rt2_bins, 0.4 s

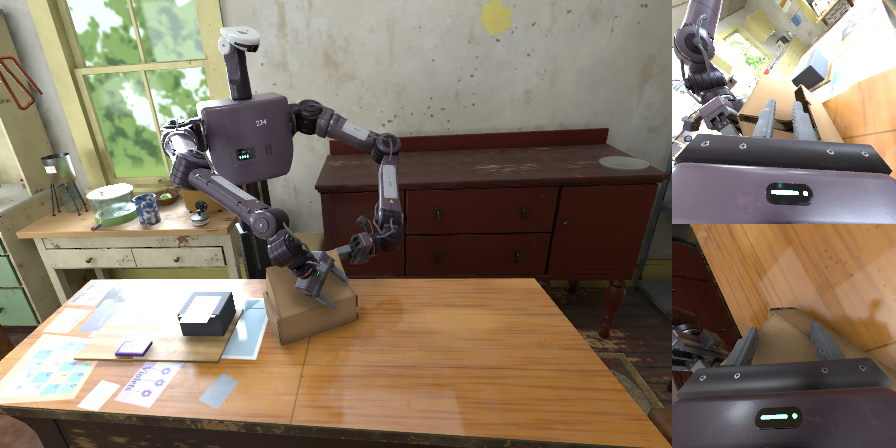R 640 46 110, -1 62 -79, 47 -69 -55, 68. L 508 79 143, 1 -100 0, -58 -1 -81, 22. Base. Camera 1502 -284 743, -84 33 -42, 40 92 -7

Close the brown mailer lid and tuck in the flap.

0 129 128 126 123 129 128 97 136 128 126 128 93 127 237 128 128 128
